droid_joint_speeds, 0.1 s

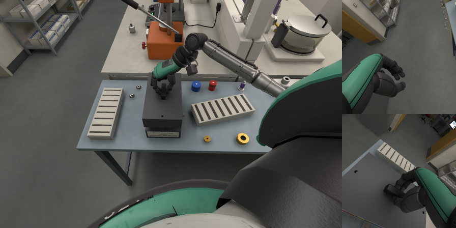R joints 24 47 -25 96 77 -70 -41, 469 -224 163, -1 2 -100, 49 87 2, 13, tips 15 34 124, 24 61 125, 6 61 124, -10 43 56, -22 42 51. L joints -10 36 37 127 49 -92 -3, 363 429 277, 1 1 -100, -100 0 -1, 9, tips 14 -35 124, 23 -59 126, 6 -59 125, -10 -41 66, -21 -40 59. Torso joints 440. Base. Head -29 54. Camera 65 -35 629, 51 -28 -81, -48 -88 0

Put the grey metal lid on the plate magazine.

[-0.03, -0.01, 0.00, -0.04, 0.01, 0.03, -0.06, 1.00, 0.000, 0.000, 0.000, 0.000, 0.000, 0.000, 0.000, 0.000, 0.000, 0.000, 0.000, 0.000, 0.000, 0.000, 0.000, 0.00, 0.00, 0.00, 0.01, 0.00, 0.00, 0.00, 0.91, 0.000, 0.000, 0.000, 0.000, 0.000, 0.000, 0.000, 0.000, 0.000, 0.000, 0.000, 0.000, 0.000, 0.000, 0.000, 0.000, 0.000, 0.000, 0.00, 0.00, 0.00]
